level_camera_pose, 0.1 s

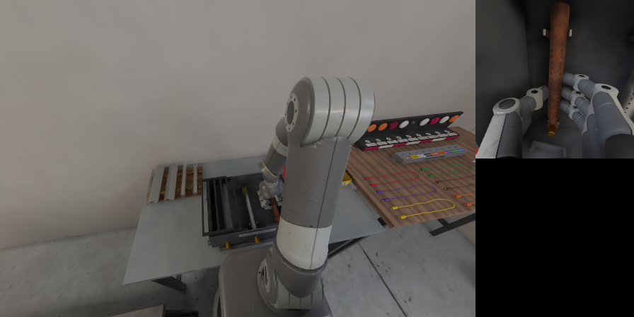R 181 750 421, 18 98 3, -97 18 -17, 18, tips 0 -21 175, 30 21 178, 0 20 178, -30 20 178. Base. Camera 788, 0 72 70, 100 0 0
R545688355518598503403518483018t500500500i500500500m500500500r500500500 B500500500

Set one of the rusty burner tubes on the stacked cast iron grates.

R545685355518598503403518483004t500525488i500486495m500485494r500484494
